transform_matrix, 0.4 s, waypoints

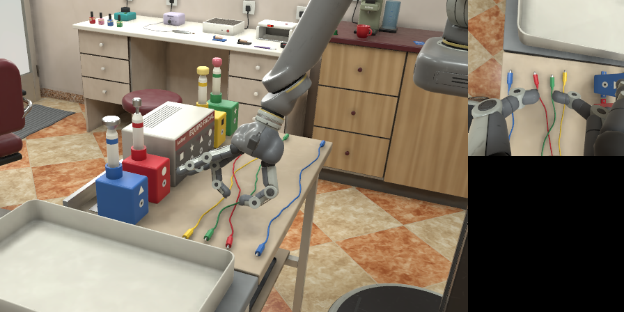R 456 490 99, 21 41 -89, 96 5 26, 21, tips 0 -24 158, 30 125 156, 0 21 160, -30 123 159. Camera 77 1376 651, 36 -83 -42, -91 -42 5
matrix: -0.154 0.964 0.215 0.456 0.910 0.053 0.412 0.490 0.386 0.259 -0.885 0.099; gripper: 0.021; thumb: 0.000 -0.024 0.158; index: 0.030 0.125 0.156; middle: 0.000 0.021 0.160; ring: -0.030 0.123 0.159

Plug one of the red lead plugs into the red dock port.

matrix: 0.004 0.995 0.103 0.450 0.839 -0.059 0.541 0.489 0.544 0.085 -0.835 0.046; ring: -0.030 0.126 0.156
